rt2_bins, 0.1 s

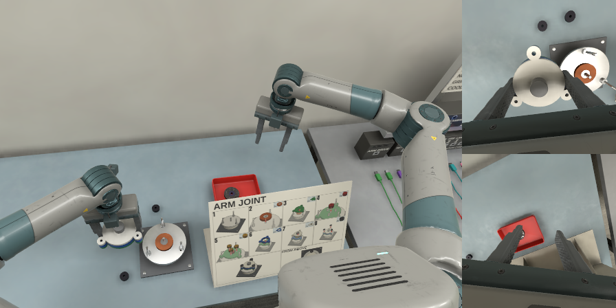R 647 -219 229, 0 0 -100, -59 -80 0, 68. L 513 274 125, 0 0 -100, -10 -100 0, 94. Base. Camera 59 170 1079, 54 -24 -80, -29 -95 9

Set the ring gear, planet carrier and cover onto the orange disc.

0 128 128 128 128 128 128 119 122 112 128 128 128 128 89 128 128 128
